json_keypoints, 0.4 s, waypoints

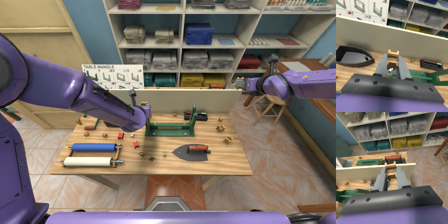R 604 -350 345, 82 9 -57, 11 -99 0, 27. L 551 123 235, 82 -1 -57, -1 -100 0, 27. Base. Head 0 50. Camera 127 0 705, 64 0 -77, 0 -100 0
{"right": {"points": [505.8, -360.8, 413.1, 601.2, -326.3, 344.9, 606.6, -372.9, 344.9]}, "left": {"points": [453.0, 124.3, 304.0, 551.0, 100.0, 235.1, 551.4, 146.9, 235.1]}, "base": [0.0, 0.0, 0.000], "head": [-0.001, 0.878]}

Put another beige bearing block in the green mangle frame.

{"right": {"points": [506.0, -360.7, 413.2, 602.0, -331.2, 344.9, 606.2, -367.8, 345.0]}, "left": {"points": [453.2, 124.2, 251.3, 551.4, 113.2, 182.4, 551.5, 133.4, 182.4]}}
